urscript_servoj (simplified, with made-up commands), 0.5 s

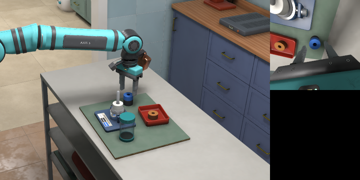R joints -10 15 83 0 82 -30, 802 137 78, 0 0 -100, -64 77 0, 60. Camera 537 -1515 1024, 15 86 -49, 99 -15 4
servoj([-0.1832, 0.2698, 1.4470, -0.0033, 1.4248, -0.5160])
rq_move(116)

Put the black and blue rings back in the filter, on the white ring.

servoj([-0.1825, 0.2798, 1.5257, -0.0028, 1.3361, -0.5165])
